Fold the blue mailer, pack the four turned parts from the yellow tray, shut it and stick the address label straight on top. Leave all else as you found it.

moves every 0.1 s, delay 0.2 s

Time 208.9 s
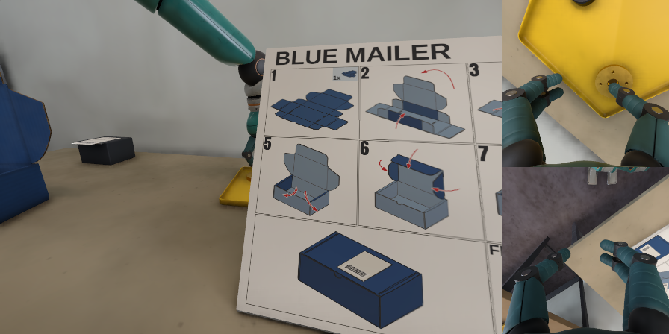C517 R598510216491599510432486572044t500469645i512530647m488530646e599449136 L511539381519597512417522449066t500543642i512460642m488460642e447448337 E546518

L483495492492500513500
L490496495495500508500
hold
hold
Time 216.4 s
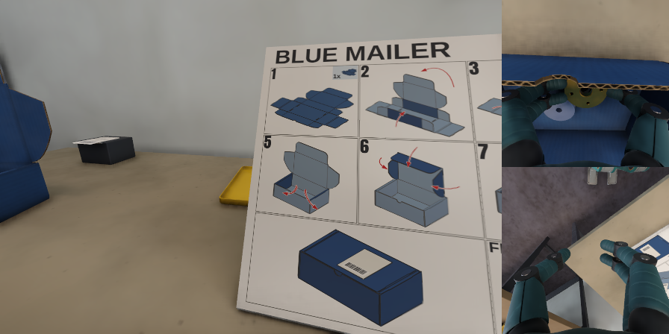C517 R598509216491599510432486572044t500469645i512530647m488530646e599449136 L357547321499600501400499497051t500536634i512469631m488468631e365482247 E546518

Lt500502504i500497504m500497504
Li500498503
Lt500501502
hold
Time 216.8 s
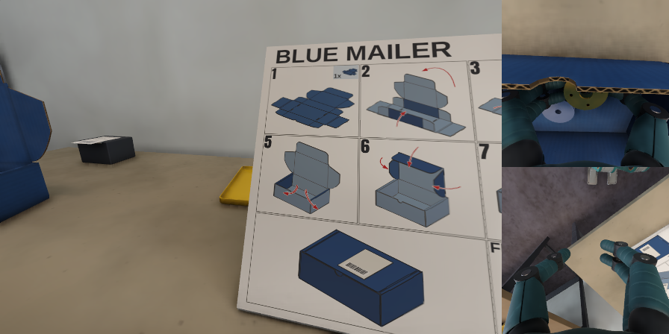C517 R598509216491599510432486572044t500469645i512530647m488530646e599449136 L357547321500600500400500497056t500539637i512466633m488465634e366483247 E546518

Lt500502500
L500500500
L500499500t500503500
L500496500
L500491500t500499499i500499502m500499501
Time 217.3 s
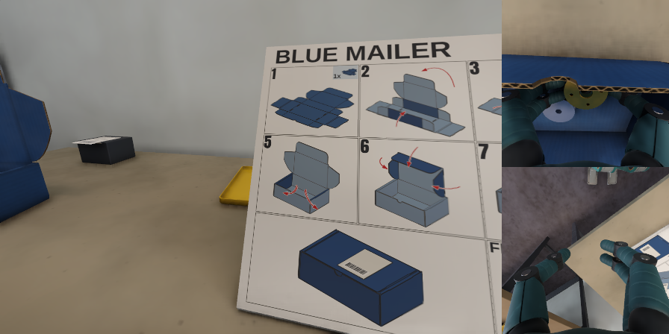C517 R598509216491599510432486572044t500469645i512530647m488530646e599449136 L357547321500600500400500497058t500540638i512465634m488465635e366482247 E546518

L500479500t500498498
L501467500t500497498
L502455501t500498498
L507450502
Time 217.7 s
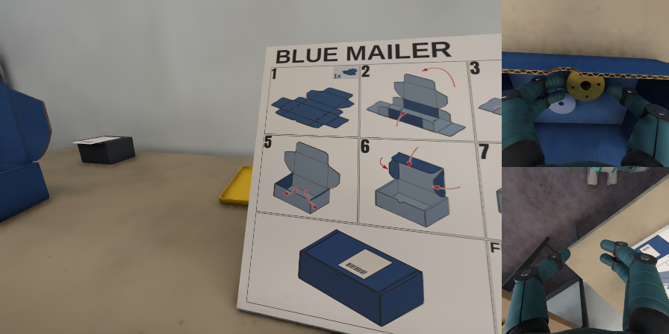C517 R598509216491599510432486572044t500469645i512530647m488530646e599449136 L357541321500600500400500497058t500539637i512464636m488464636e365480247 E546518

L522458505
L537471509
L547485512
L552495513
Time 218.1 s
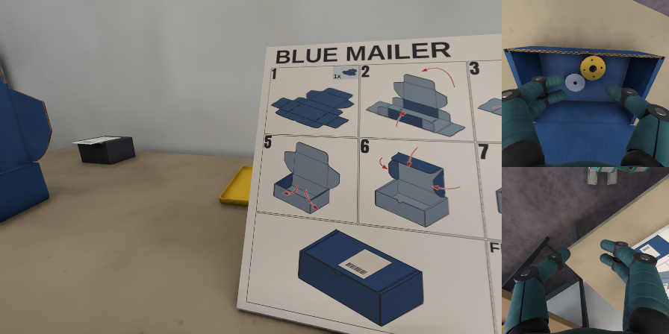C517 R598509216491599510432486572044t500469645i512530647m488530646e599449136 L364522322500600501400500497056t500537635i512464636m488464636e364470247 E546518

L554499513
L554500513
L554502512500499498500
L554505510499499496500
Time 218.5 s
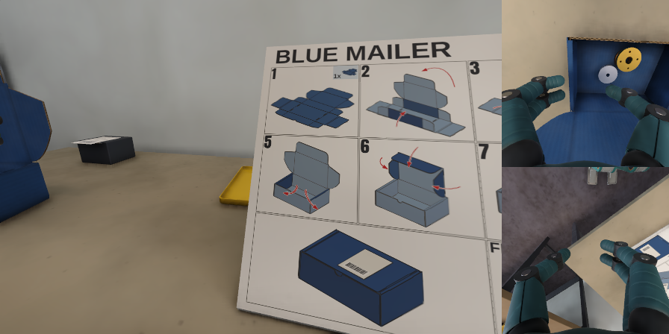C517 R598509216491599510432487572044t500469645i512530647m488530646e599449136 L386519327499600500400499497056t500537635i512464636m488464636e364467255 E546518

L552509506498498493500
L552513504498497491500
L552516502498496489500
L551518500497496488500
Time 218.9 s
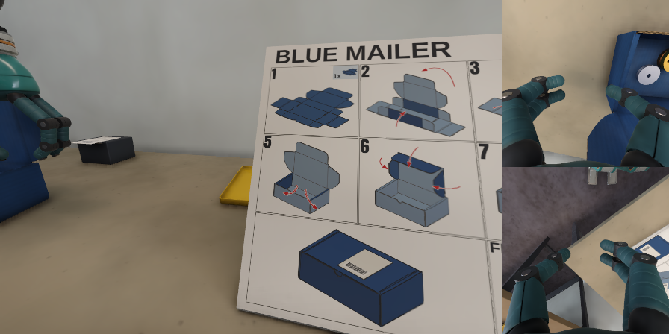C517 R598509216491599510432487572044t500469645i512530647m488530646e599449136 L410522330506600498400506495056t500537635i512464636m488464636e364468269 E546518

L551519499497496487500
L551519501497495488500
L550517505496494489500
L550514509496493490500
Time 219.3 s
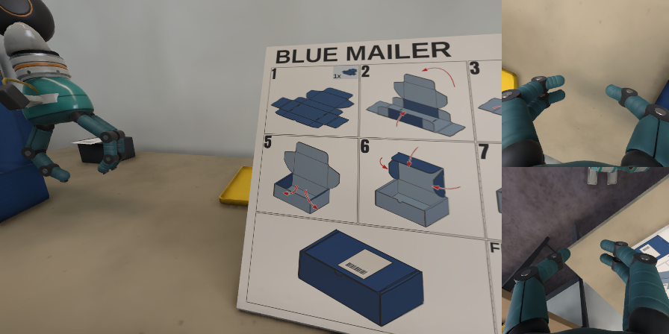C517 R598509216491599510432486572044t500469645i512530647m488530646e599449136 L433530330524597494403523488056t500537635i512464636m488464636e366475279 E546518

L550511516496492492500
L548508523496491494500
L546504528496489496500
L545502531495489497500
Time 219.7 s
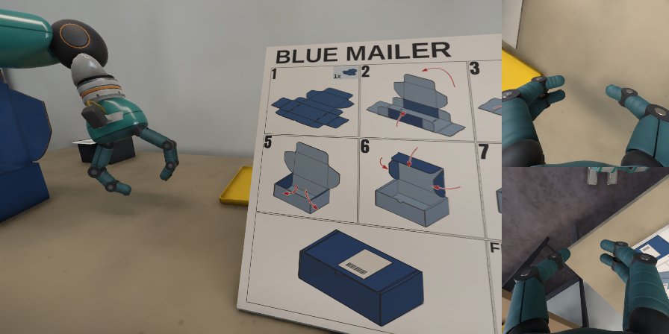C517 R598509216491599510432487572044t500469645i512530647m488530646e599449136 L455536335537593491409533475056t500537635i512464636m488464636e373479294 E546518

L545502531495489497500
L544502530496489498500
L536500523497490500500
L527499516498492501500e526476524
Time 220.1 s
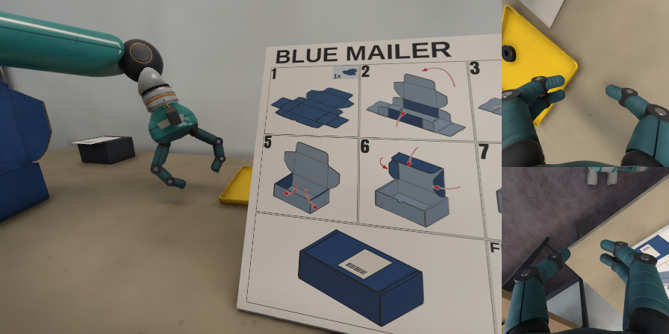C517 R598509216491599510432487572044t500469645i512530647m488530646e599449136 L475537347542590489416534458056t500537635i512464636m488464636e385476314 E546518

L523499511499492501500e524476519
L522499511499493502500e523481517
L522499510499493503500e521498516
L522499508499492504500
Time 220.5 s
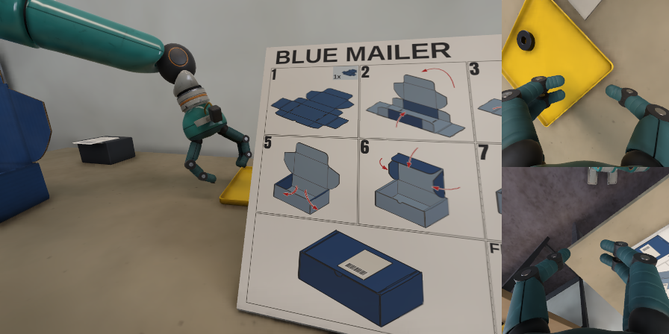C517 R598509216491599510432487572044t500469645i512530647m488530646e599449136 L488537354541591491421531447056t500537635i512464636m488464636e398466326 E546518

L522499506500492504500
L523498506500492505500
L528498504499490507500
L535497503499487510500
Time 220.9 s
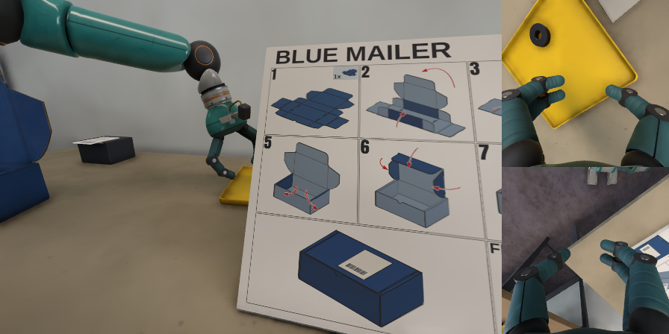C517 R598509216491599510432487572044t500469645i512530647m488530646e599449136 L498537357536593494426525438056t500537635i512464636m488464636e407470332 E546518

L539496503500486512500
L540495501500486513500
L540495500500486513500
L540496501500486513500
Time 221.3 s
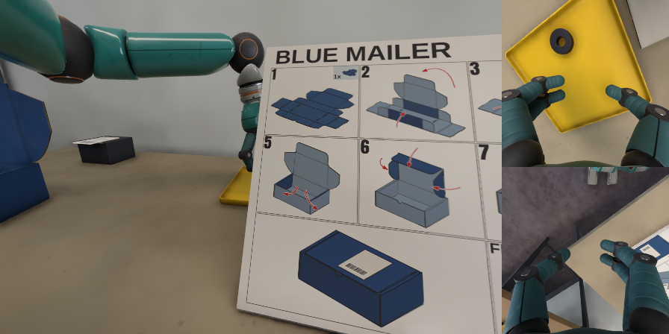C517 R598509216491599510432487572044t500469645i512530647m488530646e599449136 L513536358522598498435512425056t500537635i512464636m488464636e424482339 E546518

L534496500501488511500
L526496500501491509500
L515498500500494505500
L506500500500497502500
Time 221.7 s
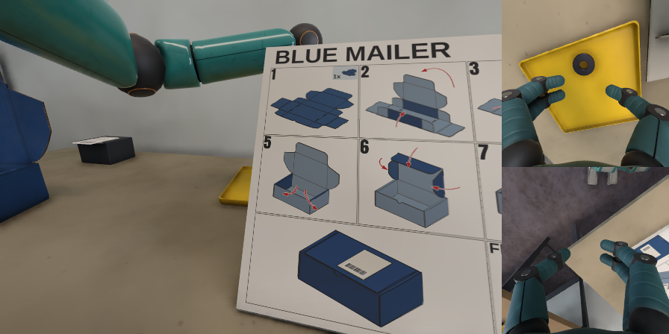C517 R598510216491599510432487572044t500469645i512530647m488530646e599449136 L528534357503600500449502414056t500537635i512464636m488464636e451487343 E546518

hold
hold
L501503499t500499499i500501499m500502499
L503523497t500496495i500504495m500504495
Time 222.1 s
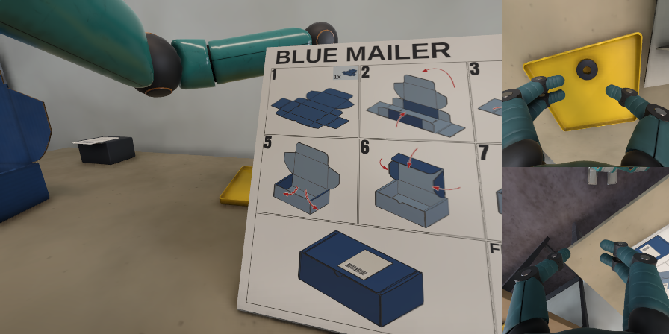C517 R598509216491599510432486572044t500469645i512530647m488530646e599449136 L530534358500600500453500412056t500537635i512464636m488464636e458487343 E546518

L504542495t500495499i500504499m500504499
L502538496t500500499i500502497m500502497
L501522499t500498499i500501500m500501500
L500511500t500494499i500506498m500506498
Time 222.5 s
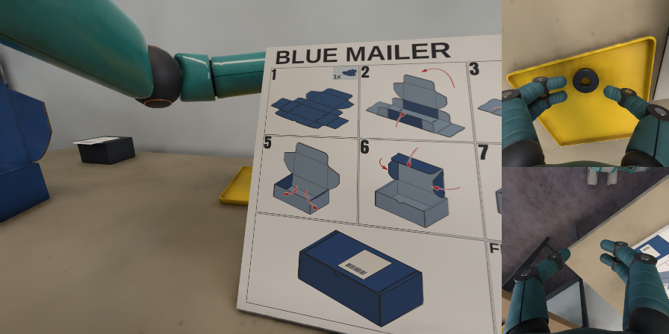C517 R598510216491599510432486572044t500469645i512530647m488530646e599449136 L531546356499600500453500412049t500533633i512468633m488467633e458491342 E546518

L499508500t500501500i500500498m500500499
Lt500501500i500499499m500500499
L500504500t500498497i500501498m500501498
Lt500497498i500503499m500503498
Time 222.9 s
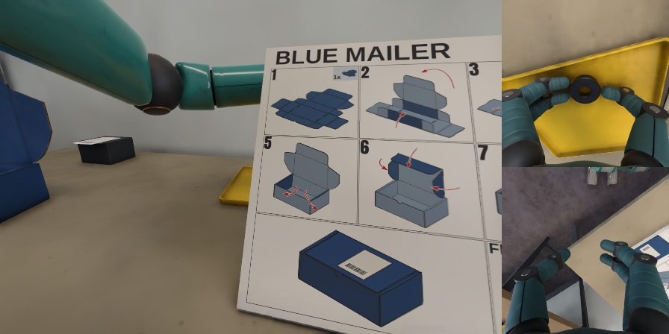C517 R598510216491599510432486572044t500469645i512530647m488530646e599449136 L532550356500600500453500412043t500531630i512470631m488470631e458494341 E546518

Lt500498499i500501499m500501499
Lt500495500i500505500m500506500
Lt500493499i500507499m500507499
L499502500t500491498i500508499m500508499
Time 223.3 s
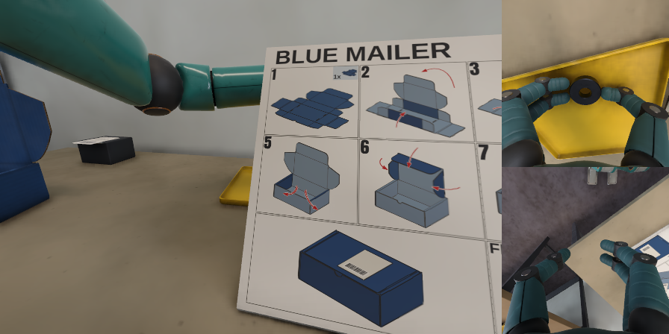C517 R598510216491599510432486572044t500469645i512530647m488530646e599449136 L532550356500600500453500412040t500529628i512472629m488472629e458495341 E546518

Le499497501
L499503500
Lm500507498
Li500506499
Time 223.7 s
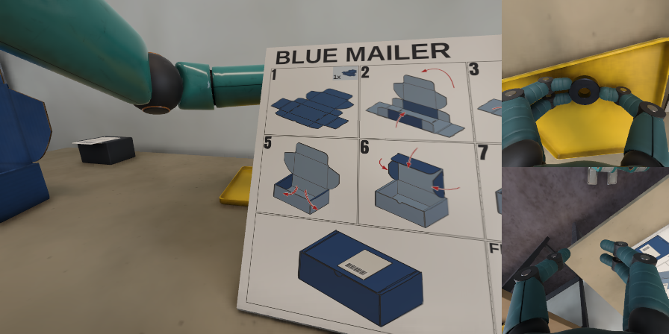C517 R598510216491599510432486572044t500469645i512530647m488530646e599449136 L532550356500600500453500412034t500526628i512475629m488475630e458494341 E546518

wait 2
L500503500
Le501509497
Le502514495
L499502500e502513495
L499497500e501506498
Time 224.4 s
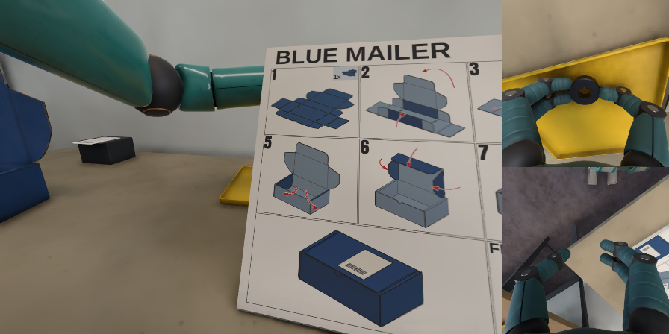C517 R598510216491599510432486572044t500469645i512530647m488530646e599449136 L532550356500600500453500412034t500526628i512475630m488475630e458495341 E546518

L497488499500501500500
L488473499500503500500
L476466500500506500500
L460478500500510500500
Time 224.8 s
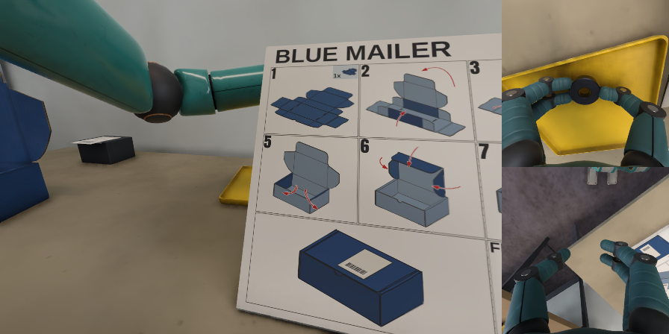C517 R598509216491599510432486572044t500469645i512530647m488530646e599449136 L530547356500600500452500413034t500526629i512475630m488475630e458498340 E546518

L449493500499513501500
L444499500499514501500
L445500500499513500500
L445500498499513501500
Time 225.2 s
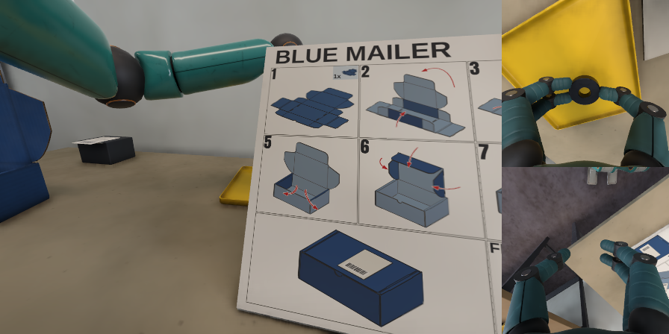C517 R598509216491599510432486572044t500469645i512530647m488530646e599449136 L512539356500600500438500421034t500526629i512475630m488475630e442492342 E546518

L446499495499514501500e448474485
L451498491500513500500e454470483
L456498488500512500500
L464498487499510501500
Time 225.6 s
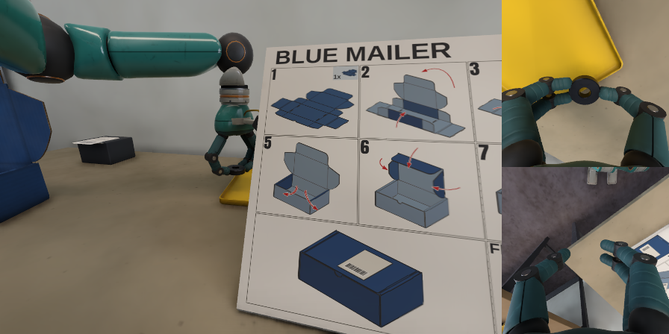C517 R598509216491599510432486572044t500469645i512530647m488530646e599449136 L488539355500600500424501435034t500526629i512475630m488475630e418482337 E546518

Re500499500 L472497487499508501500e479465485
Re500499501 L478499486499507500500e482482486
Re500500499 L479499486499507500500e480501485
Re500500500 L475499483499507501500e474521481
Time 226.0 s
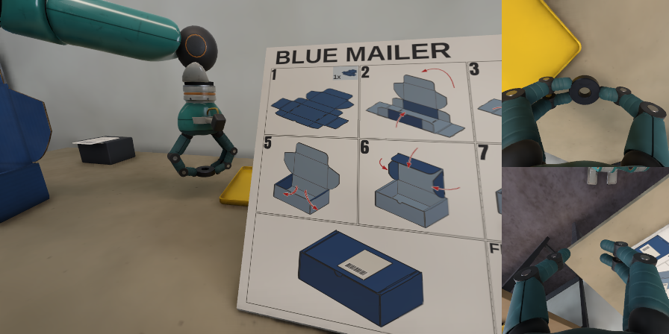C517 R598509216491599510432486572044t500469645i512530647m488530646e599449136 L474538350500600501415501447034t500526629i512475630m488475630e404466330 E546518

L467497477500510501500
L459496472500512500500
L456494470500512500500
L454492471499512501500
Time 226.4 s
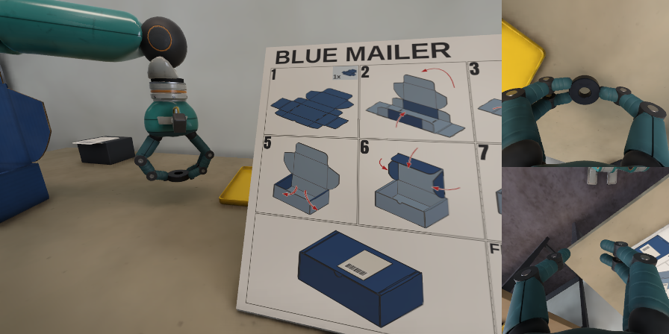C517 R598510216491599510432486572044t500469645i512530647m488530646e599449136 L461537342501600500409501459034t500526629i512475630m488475630e392473321 E546518

L452490477499512501500
L450488483499512501500e471499448
Re501504500 L449484489499511501500e476487451
L449481496499510501500e480478455
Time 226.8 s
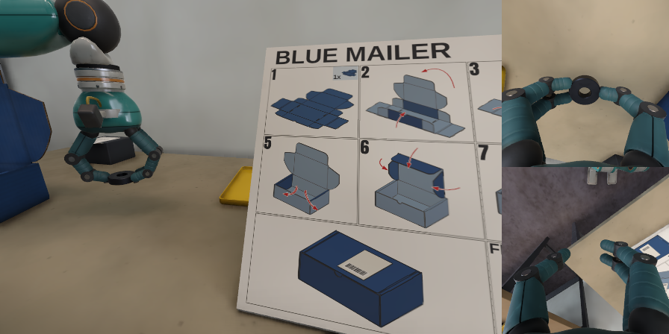C517 R598510216491599510432486572044t500469645i512530647m488530646e599449136 L440533331501600500403501475034t500526629i512475630m488475630e376483299 E546518

L450480501499509501500e485481460
L450479503500508500500e490487464
L449483503500507500500
L447486502499506501500
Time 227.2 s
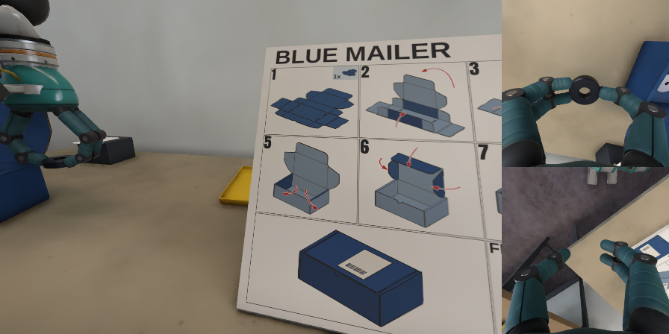C517 R598509216491599510432486572044t500469645i512530647m488530646e599450136 L418525330500600500401500490034t500526629i512475630m488475630e366476279 E546518

L446492501499504501500
L445497500
L445500500
L446504500
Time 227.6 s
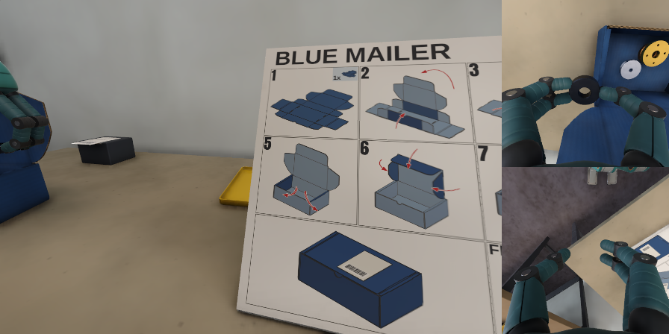C517 R598510216491599510432486572044t500469645i512530647m488530646e599450136 L394520331501600500400500497034t500526629i512475630m488475630e364475266 E546518

L449514500
L457525499
L474539500
L489547500
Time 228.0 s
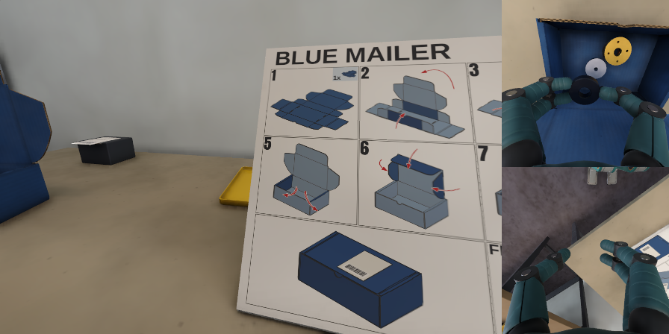C517 R598510216491599510432486572044t500469645i512530647m488530646e599450136 L371524331500600500400500497034t500526629i512475630m488475630e364475259 E546518

L498543501
L500532500
L501521500
L501512500500501500500
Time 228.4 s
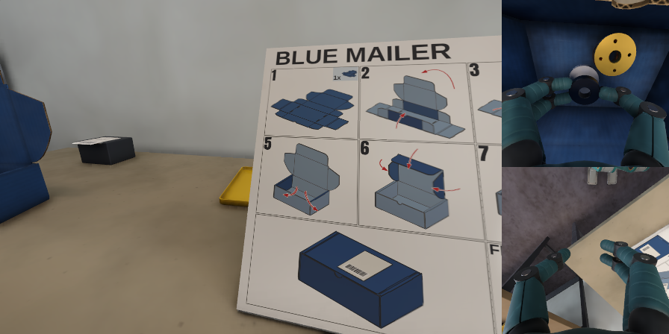C517 R598510216491599510432486572044t500469645i512530647m488530646e599450136 L366542331500600500400500497034t500526629i512475630m488475630e365483257 E546518

L500505500
hold
hold
L500501500t500494498i500506497m500506498
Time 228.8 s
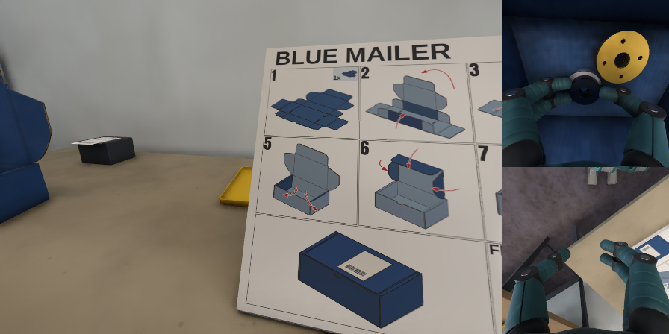C517 R598510216491599510432486572044t500469645i512530647m488530646e599450136 L366547331500600500400500498034t500526629i512475630m488475630e365486257 E546518

L500502500t500497499i500503499m500503499
L500500500t500501500i500499500m500499500
L500498500t500502500i500498500m500498500
L500495500t500503500i500497500m500497500
L501490500t500504501i500496500m500496500
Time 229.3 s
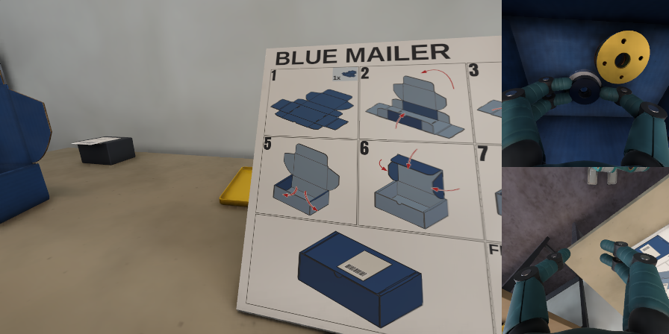C517 R598510216491599510432486572044t500469645i512530647m488530646e599450136 L366547331500600500400500498036t500527629i512475630m488474630e365486257 E546518

L501478500t500506503i500491506m500491506
L501465500t500509510i500485515m500485515e498488500
L503454500t500511513e497481501
L509450500t500508510
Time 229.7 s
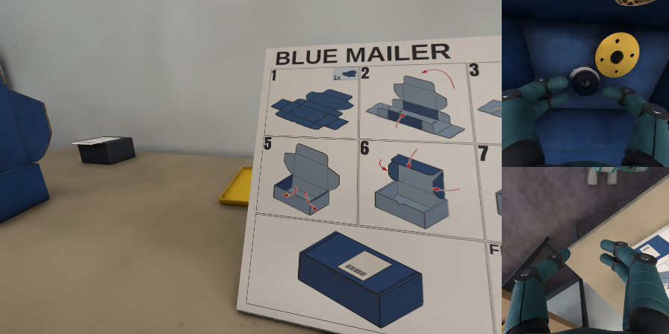C517 R598510216491599510432486572044t500469645i512530647m488530646e599450136 L367540331500600500400500498049t500533631i512467634m488467634e365484257 E546518

L526460500
L543476501t500503502
L552488501500499500500t500501500
L556497500t500501500
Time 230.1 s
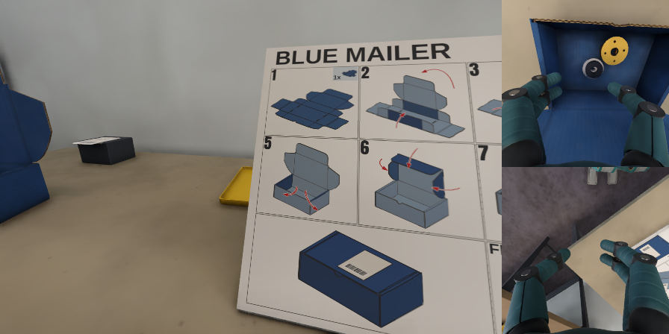C517 R598510216491599510432486572044t500469645i512530647m488530646e599450136 L375521331500600500400500498069t500543644i512457645m488457645e364475258 E546518

L557502500499498497500
L556505501498496495500
L555509501497493492500
L555512500496491490500
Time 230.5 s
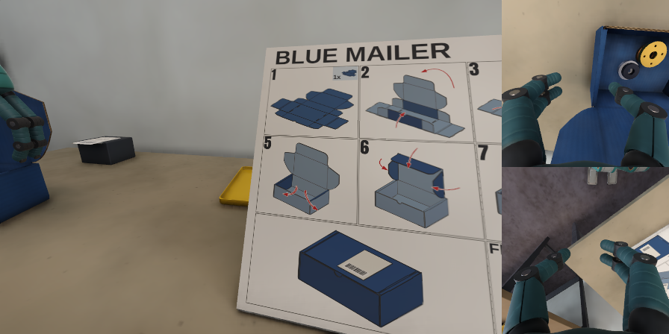C517 R598510216491599510432486572044t500469645i512530647m488530646e599450136 L399520331501600499400501495070t500544644i512457645m488457645e364475265 E546518

L553514500495489488500
L552516500494488487500
L553517500494487486500
L553517501494487486500
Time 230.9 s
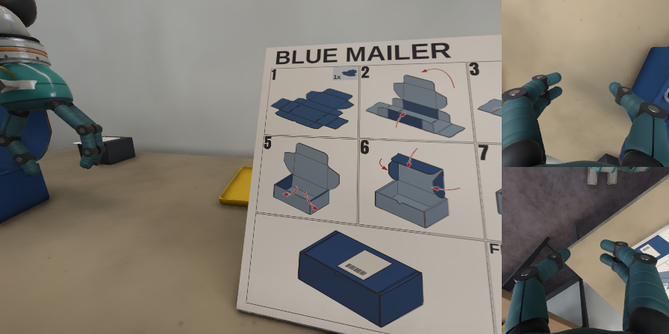C517 R598510216491599510432486572044t500469645i512530647m488530646e599450136 L423525331517598494403515481070t500544644i512457645m488457645e366479277 E546518

L552516504494486486500
L551515508493484487500
L546513515491482489500
L541511523489481491500
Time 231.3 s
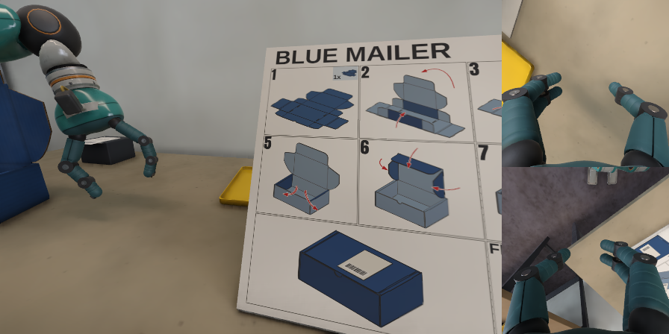C517 R598510216491599510432486572044t500469645i512530647m488530646e599450136 L446533331537592489414530459070t500544644i512457645m488457645e370486286 E546518

L535508529488480494500
L529505533488480496500
L526504534487480496500
L526504534487480496500
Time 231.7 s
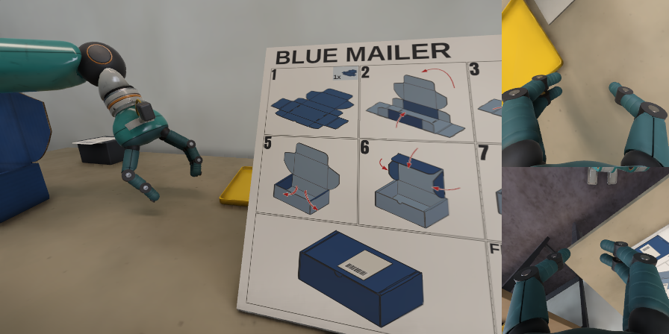C517 R598510216491599510432487572044t500469645i512530647m488530646e599450136 L464537341551585486433529431070t500544644i512457645m488457645e377491299 E546518

L526504535488480497500
L524504534488480497500
L519503528490484497500
L514502520493488498500
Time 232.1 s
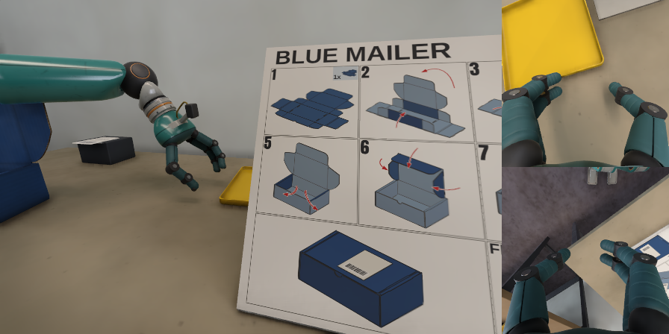C517 R598510216491599510432487572044t500469645i512530647m488530646e599450136 L476538356559580486458515411070t500544644i512457645m488457645e387492312 E546518

L508501510
L503500503499498499500
hold
hold
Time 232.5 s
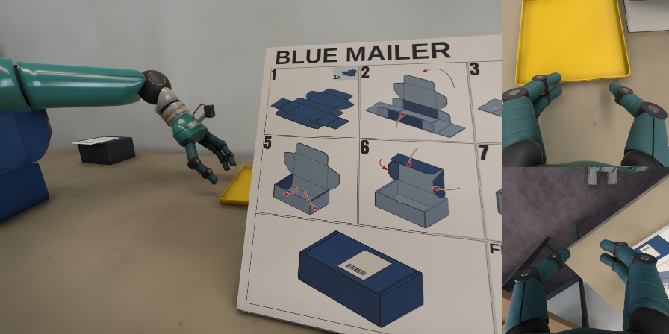C517 R598510216491599510432486572044t500469645i512530647m488530646e599450136 L482539363563577487471507404070t500544644i512457645m488457645e393493318 E546518

L505511501501499499500
L509520503500498499500
L510515502500499499500
L509505500e504501503
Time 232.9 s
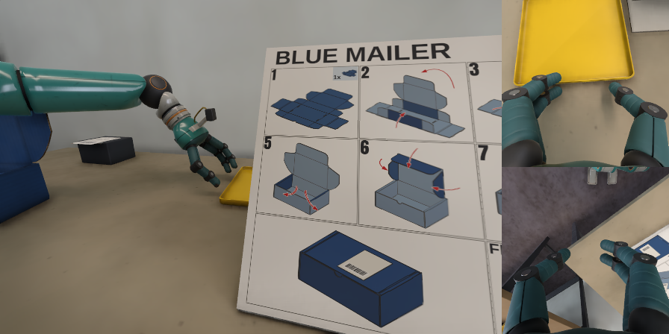C517 R598510216491599510432486572044t500469645i512530647m488530646e599450136 L483542364564576487473507404070t500544644i512457645m488457645e393495318 E546518

L512501499e504498505
L518500500500499500500
L531500500500499499500
L543499500
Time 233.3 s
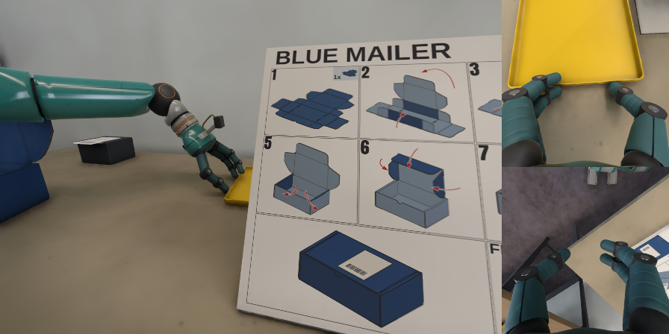C517 R598510216491599510432486572044t500469645i512530647m488530646e599450136 L488545364564576488474507404070t500544644i512457645m488457645e396496319 E546518

L549500499500499499500
L550500499500499499500
L550500499500499498500
L550500500
